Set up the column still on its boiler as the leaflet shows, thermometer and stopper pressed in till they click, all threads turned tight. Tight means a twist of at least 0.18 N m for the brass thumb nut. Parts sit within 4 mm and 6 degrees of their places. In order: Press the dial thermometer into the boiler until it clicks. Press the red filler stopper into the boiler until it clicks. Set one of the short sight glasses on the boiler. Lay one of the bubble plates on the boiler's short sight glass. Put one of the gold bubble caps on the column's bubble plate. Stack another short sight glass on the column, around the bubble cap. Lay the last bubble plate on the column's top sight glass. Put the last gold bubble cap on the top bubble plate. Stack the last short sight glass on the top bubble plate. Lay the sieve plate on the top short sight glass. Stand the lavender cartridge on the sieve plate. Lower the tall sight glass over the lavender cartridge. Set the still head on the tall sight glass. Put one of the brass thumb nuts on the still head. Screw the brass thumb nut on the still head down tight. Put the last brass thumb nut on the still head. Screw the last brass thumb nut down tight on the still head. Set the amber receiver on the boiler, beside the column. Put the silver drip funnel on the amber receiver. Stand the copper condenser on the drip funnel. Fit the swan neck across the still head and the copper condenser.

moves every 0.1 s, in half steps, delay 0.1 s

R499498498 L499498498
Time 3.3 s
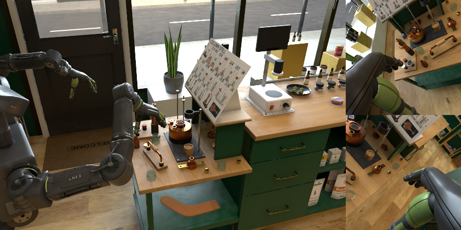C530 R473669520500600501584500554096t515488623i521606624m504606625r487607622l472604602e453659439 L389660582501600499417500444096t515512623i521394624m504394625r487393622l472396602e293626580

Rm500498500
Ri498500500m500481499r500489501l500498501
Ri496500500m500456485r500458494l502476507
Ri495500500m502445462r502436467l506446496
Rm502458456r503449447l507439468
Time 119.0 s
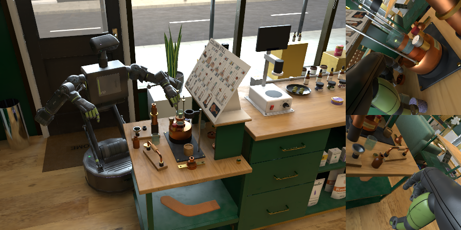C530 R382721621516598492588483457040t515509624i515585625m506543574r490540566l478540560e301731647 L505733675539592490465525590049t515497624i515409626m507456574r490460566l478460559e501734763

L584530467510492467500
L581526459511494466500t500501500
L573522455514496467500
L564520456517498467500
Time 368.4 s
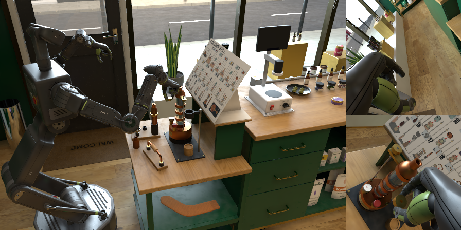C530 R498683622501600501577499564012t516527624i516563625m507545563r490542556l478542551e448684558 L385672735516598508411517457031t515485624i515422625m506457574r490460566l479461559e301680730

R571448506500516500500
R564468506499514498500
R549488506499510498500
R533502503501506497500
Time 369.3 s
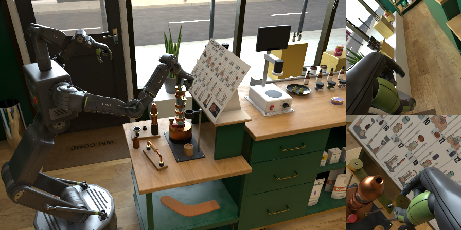C530 R513676624501600500584499555012t516527624i516563625m507545563r490542556l478542551e451674567 L385672735516598508411517457031t515485624i515422625m506457574r490460566l479461559e300680730

R499506498
R498514497498500501500
R498518497
R498514497
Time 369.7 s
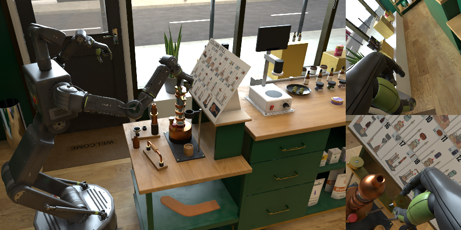C530 R513679623500600500584500555012t516527624i516563625m507545563r490542556l478542551e451675567 L385672735516599508411517457031t515485624i515422625m506457574r490460566l479461559e300680730

R499508498
hold
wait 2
R496500498501500502500
R496504498
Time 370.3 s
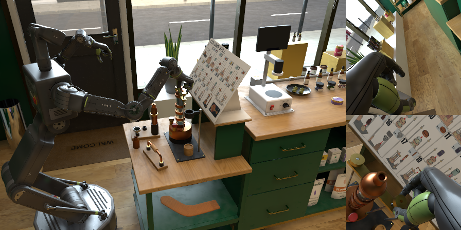C530 R513680623500600500584500555012t516527624i516563625m507545563r490542556l478542551e451676567 L385672735516598508411517457031t515485624i515422625m506457574r490460566l479461559e300680730

R498506497
R499506498
R499508498
R499508498t501520494i503482494r500501500
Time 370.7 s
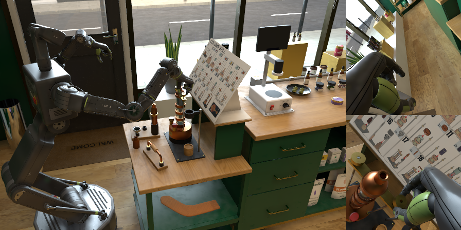C530 R513682623499600500584501555012t516527624i516563625m507545563r490542556l478542551e450678566 L385672735516598508411517457031t515485624i515422625m506457574r490460566l479461559e300680730

R498508497
R498508497
R497508499
R499508498
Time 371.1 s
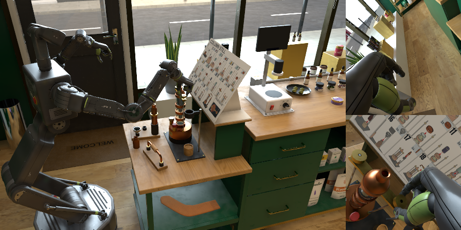C530 R513684623499600500584500555011t515528624i516563625m507545563r490543556l478542551e450679565 L385672735516598508411517457031t515485624i515422625m506457574r490460566l479461559e300680730

R499512498
R499498498500500500500
hold
hold
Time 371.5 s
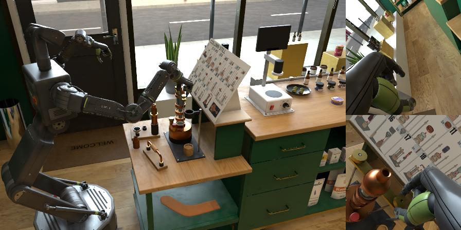C530 R513684623500600500584500555011t514528624i516563625m507545563r490543556l478542551e450679565 L385672735516599507411517457031t515485624i515422625m506457574r490460566l479461559e301680730

Rt504520494
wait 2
Rt502515496i501486496
Rt501505499i501495499
Rt500499500i500501500
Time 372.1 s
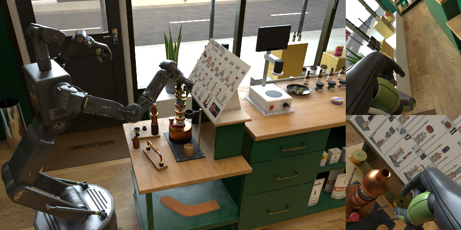C530 R513684623500600500584500555012t515527624i516563625m507545562r490543556l478542551e450679565 L385672735516598508411517457031t515485624i515422625m506457574r490460566l479461559e301680730

Rt500497500i500503500
Rt500495500i500505500
Rt501493500i500509500m500499505r500500503l501498502
Rt500496500i499506500m500498507r500499504l501497503
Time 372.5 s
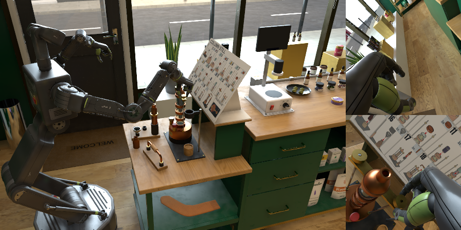C530 R513684623500600500584500555018t515523624i516567626m507545563r490543556l478542551e450679565 L385672735516599507411517457031t515485624i515422625m506457574r490460566l479461559e301680730

Rt500499500m499498508r500498507l500498505
R498498497500502500500m499500506r500499504l500499503
R499498498500510500500m500501505r500501504l500500502
R497498499500520500500m500500502r500500502l501500502
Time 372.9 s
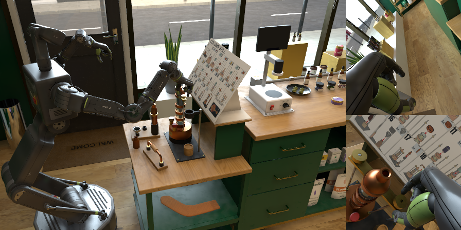C530 R513684623500600500584500554022t515521624i515572626m506543572r490541562l478539556e450679566 L385672735516598508411517457031t515485624i515422625m506457574r490460566l479461559e300680730

R496496501500528500500m500500502r500500502
R497496499500532500500
R497496499500528500500r500499501l500500502
R497498499499522498500r500499501
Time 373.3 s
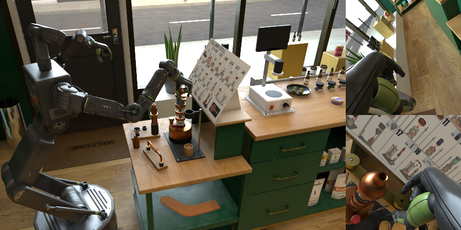C530 R513684623499600500594500535022t515521624i515572626m506543574r490541565l479539558e450679568 L385672735516599508411517457031t515485624i515422625m506457574r490460566l479461559e300680730

R497498499499512498500
R499498498500504500500r500500501
hold
hold
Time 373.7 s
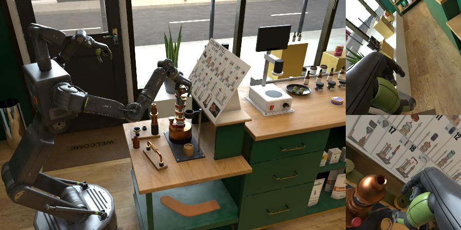C530 R513684624500600500596500527022t515521624i515572626m506543574r490540566l478539559e450679569 L385672735516598508411517457031t515485624i515422625m506457574r490460566l479461559e300680730

R486496511
R475496524
R472496516
R478498495
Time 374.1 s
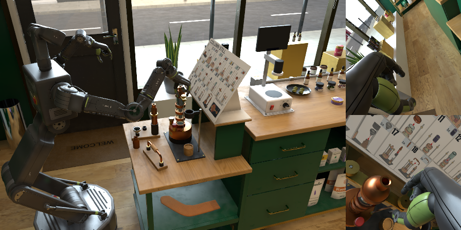C530 R510684627500600500596500528022t515521624i515572626m506543574r490540566l478539559e449680570 L385672735516599508411517457031t515485624i515422625m506457574r490460566l479461559e300680730

R492498477
R504498466
R504498459
R501500454i499495499
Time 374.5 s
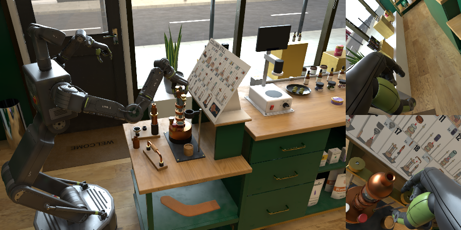C530 R509684624500600500596500528025t515521624i516578626m506543574r490540566l478539559e449681566 L385672735516599507411517457031t515485624i515422625m506457574r490460566l479461559e300680730

R505500463i499490499
R517498479i500487498
R538496504i500491499
R552498521i500499500
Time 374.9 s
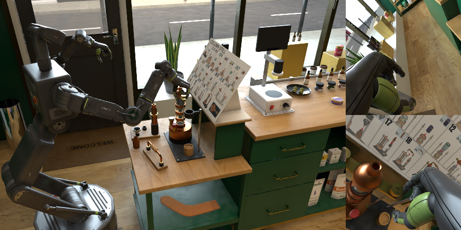C530 R512684617500600500596500528021t515521624i515570625m506543574r490540566l478539559e450680565 L385671734516598508411517457031t515485624i515422625m506457574r490460566l479461559e301680730

R533500533i500503501
R504498536
R494496535
R496496538t507504500
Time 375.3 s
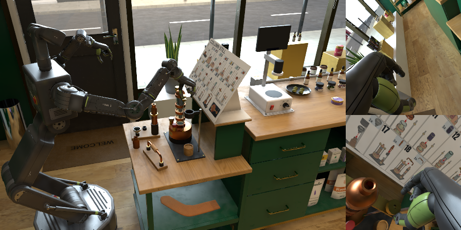C530 R517684623499600499596501528026t508517624i515572626m506543574r490540566l478539559e450677571 L385672734516599508411517457031t515485624i515422625m506457574r490460566l479461559e301680730

R490498533t510508500
R478498521t512514500
R460500497t508515499
R446498476t501504500
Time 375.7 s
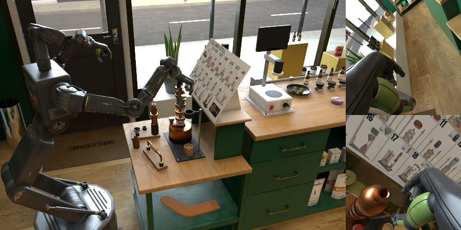C530 R515684629500600500596500528023t516520624i515572626m506543574r490540566l478539559e450677574 L385672735515599507411517457031t515485624i515422625m506457574r490460566l479461559e301680730

R463496462t497499500
R493496459t496496501
R503500460t497497500
R500500460i499493499
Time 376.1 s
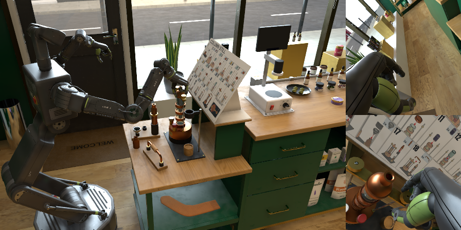C530 R509684623500600500596499528024t516522625i516579626m506543574r490540566l478539559e449682566 L385672735516598507411517457031t515485624i515422625m506457574r490460566l479461559e300680730

R504500466i500490499
R517498479i500487498
R539498501i501490498
R552498521i500499500
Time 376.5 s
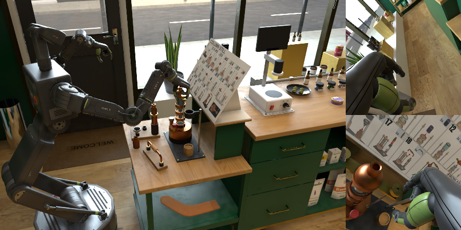C530 R512684617500600500596500528020t515521624i515570625m506543574r490540566l478539559e449680565 L385671734516598508411517457031t515485624i515422625m506457574r490460566l479461559e300680730

R531500533i500503501
R504498536
R494496535
R495496539t507504500
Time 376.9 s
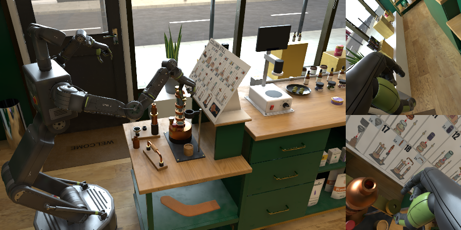C530 R517684623499600499596501528026t508516624i515572625m506543574r490540566l478539559e450677572 L385672734516599508411517457031t515485624i515422625m506457574r490460566l479461559e301680730

R490498533t510508500
R478498521t512514500
R460500497t507514499e497518478
R448498474t501504500
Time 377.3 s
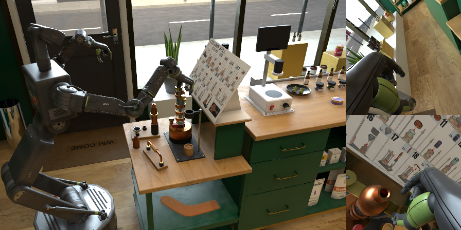C530 R514684629500600500596500528021t517522624i515572625m506543574r490540566l478539559e450679573 L385672735515599507411517457031t515485624i515422625m506457574r490460566l479461559e301680730

R465496461t497498500
R491496461
R503500460
R502500458i499494499
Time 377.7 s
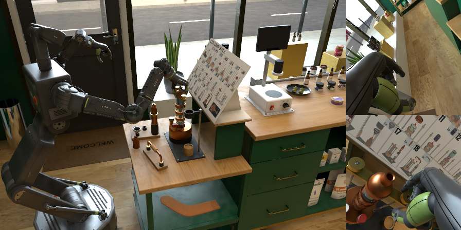C530 R509684624500600500596499528024t516522624i516579626m506543574r490540566l478539559e449682566 L385672735516598508411517457031t515485624i515422625m506457574r490460566l479461559e300680730

R506500465i499490499
R511498476i500488499
R508498490i501491499
R503498498i500499500
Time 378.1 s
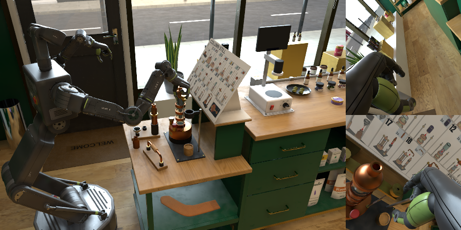C530 R511684617500600500596500528020t515522624i515571625m506543574r490540566l478539559e449681563 L385671734516598508411517457031t515485624i515422625m506457574r490460566l479461559e301680730

Ri500502500
R500498500
R504498499i500502500
R527496509
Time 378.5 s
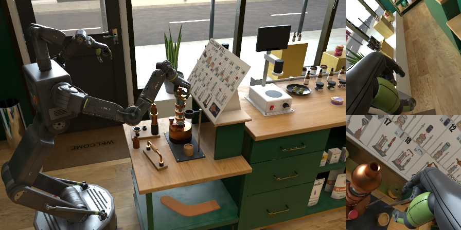C530 R511684618500600500596500528021t515522624i515571625m506543574r490540566l478539559e449681564 L385672735515599507411517457031t515485624i515422625m506457574r490460566l479461559e301680730

R546498520
R530498531
R501498535
R493498538
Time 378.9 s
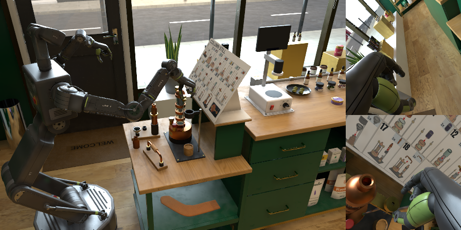C530 R518684622499600499596501528024t511519624i515572625m506543574r490540566l478539559e450677570 L385672735515599508411517457031t515485624i515422625m506457574r490460566l479461559e301680730

R495498539t507504500
R490498533t510508500
R478498521t511514500
R460500497t507514499
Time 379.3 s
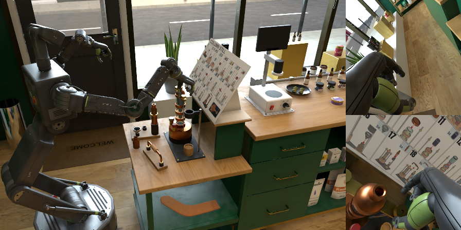C530 R516684628499600500596501528030t513513625i515572625m506543574r490540566l478539559e450677574 L385671734516598508411517457031t515485624i515422625m506457574r490460566l479461559e301680730

R447498473t501504500
R465496461t498498500
R491496461t497497500
R501498461t497497500
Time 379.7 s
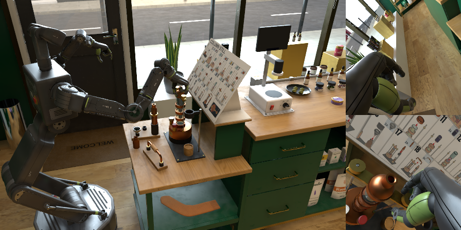C530 R508684625501600500596499528022t517523624i516576626m506543574r490540566l478539559e449682568 L385672735516598508411517457031t515485624i515422625m506457574r490460566l479461559e300680730

R500500460i499493499
R506500465i499489499
R517498479i500487499
R537498502i501490499
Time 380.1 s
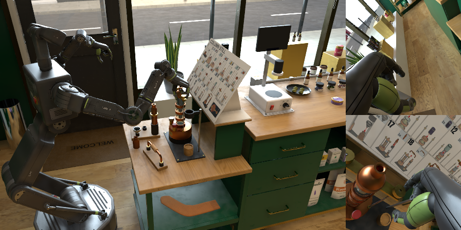C530 R510684618500600500596500528022t515521624i515573625m506543574r490540566l478539559e449682564 L385672734516598508411517457031t515485624i515422625m506457574r490460566l479461559e301680730

R552500521i500499500
R531500533i500503500
R504498536i500504501
R494496535
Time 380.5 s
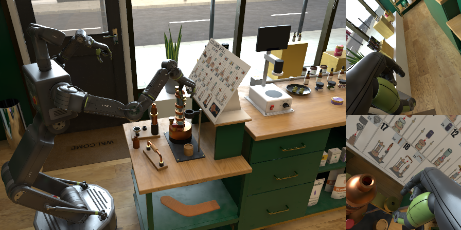C530 R518685622499600499596501527023t511519624i515571625m506543574r490540566l478539559e450678570 L385672735515599507411517457031t515485624i515422625m506457574r490460566l479461559e301680730

R495496539t507504500
R490496533t510509501
R478498521t512514500
R460500497t508515499
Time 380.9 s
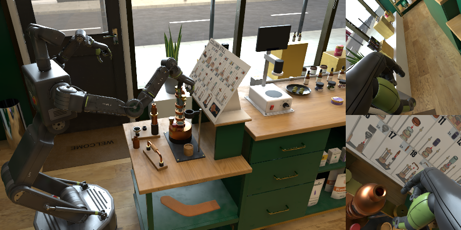C530 R516684629500600500596500528026t515516625i515572626m506543574r490540566l478539559e450678574 L385672734516598508411517457031t515485624i515422625m506457574r490460566l479461559e301680730

R448500474t501504500
R465496461t497498500
R491496461t496496500
R503498460e501498473
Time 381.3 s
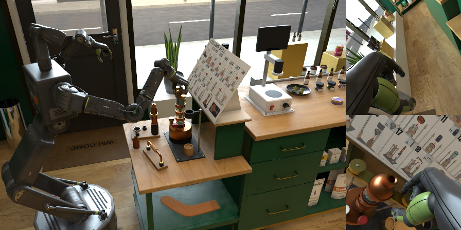C530 R508684625501600500596499528021t517523624i516576626m506543574r490540566l478539559e449682568 L385672735516598508411517457031t515485624i515422625m506457574r490460566l479461559e300680730

R500500460i499493499e501498468
R506500465i499490498
R515498479i500488498
R537496502i500490498
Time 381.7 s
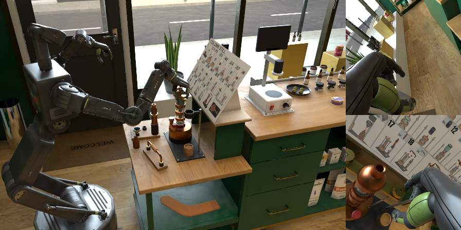C530 R510685618500600500596500528022t515522624i515573625m506543574r490540566l478539559e449682563 L385672734516598508411517457031t515485624i515422625m506457574r490460566l479461559e300680730

R554498520i500499500
R533500533i500502501
R504500536i500503501
R492498536
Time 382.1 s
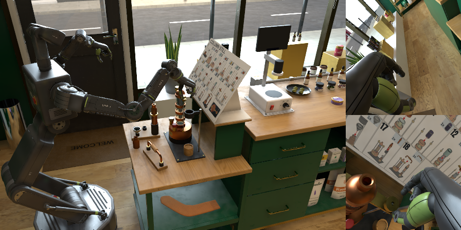C530 R518685621499600500596501528022t513520624i515570625m506543574r490540566l478539559e450677569 L385672735515599507411517457031t515485624i515422625m506457574r490460566l479461559e301680730

R495496539t507504500i500501500
R490498535t510508500
R479498523t512513500
R460500497t507514499
